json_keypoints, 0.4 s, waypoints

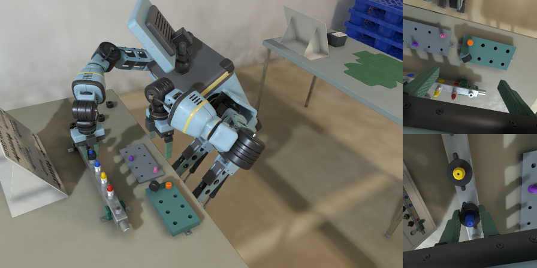R 559 52 96, 0 1 -100, -100 -3 0, 32. L 382 290 257, 0 1 -100, 0 100 1, 110. Base. Camera 783 1100 994, -46 -65 -60, -85 52 8
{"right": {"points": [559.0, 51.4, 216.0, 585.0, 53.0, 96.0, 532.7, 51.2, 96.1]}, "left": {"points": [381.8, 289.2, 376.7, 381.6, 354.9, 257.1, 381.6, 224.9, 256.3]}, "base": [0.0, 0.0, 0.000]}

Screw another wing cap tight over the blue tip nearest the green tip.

{"right": {"points": [559.6, 52.5, 217.0, 597.3, 52.5, 96.8, 520.2, 54.5, 97.3]}, "left": {"points": [381.9, 289.8, 376.7, 381.7, 355.5, 257.1, 381.7, 225.5, 256.3]}, "base": [-0.1, 0.2, 0.000]}
